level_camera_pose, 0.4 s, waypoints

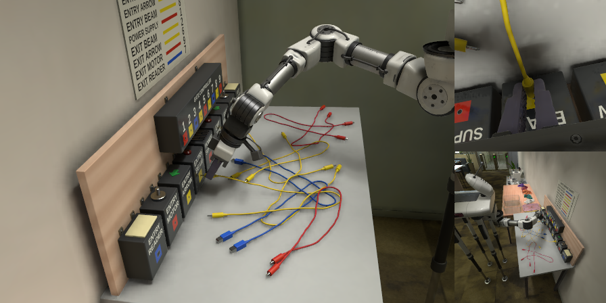R -90 587 994, -50 86 11, -22 0 -97, 11. Base. Camera 643, -4 47 88, 100 8 0
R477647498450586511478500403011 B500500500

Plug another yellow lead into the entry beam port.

R475647499450586511478500403000
